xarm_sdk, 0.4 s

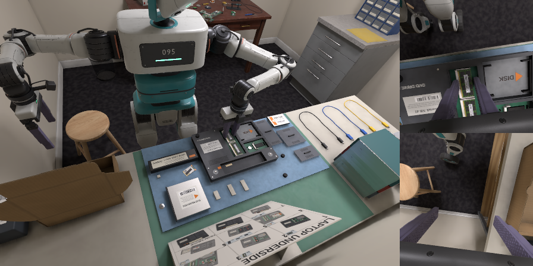R 230 -480 977, 0 0 -100, 100 9 0, 128. L 340 240 909, 0 0 -100, -9 100 0, 35. Base. Camera 850 -126 1631, -58 25 -77, 28 95 9
right.set_servo_cartesian([230.4, -480.4, 977.0, 179.8, -0.1, 95.3])
right.set_gripper_position(850)
left.set_servo_cartesian([340.4, 239.8, 909.1, 179.9, 0.0, -174.7])
left.set_gripper_position(232)
base.move(0.0, 0.0, 0.0)

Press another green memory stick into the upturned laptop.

right.set_servo_cartesian([230.7, -480.6, 977.1, 179.8, -0.1, 95.3])
left.set_servo_cartesian([341.3, 239.6, 915.5, 179.9, 0.0, -174.7])
left.set_gripper_position(0)
base.move(0.1, 0.0, 0.0)
